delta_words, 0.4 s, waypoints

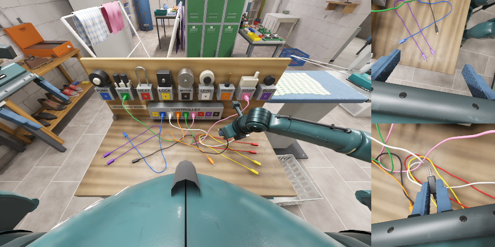R 173 459 346, -23 88 43, 89 1 46, 12. L -402 251 271, 43 90 1, 1 1 -100, 110. Base. Head 0 49. Camera 576, 0 75 66, 100 0 0

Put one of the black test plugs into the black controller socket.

R right 4 down 19 away 93 cw 19 close 12 L right 0 B500500500
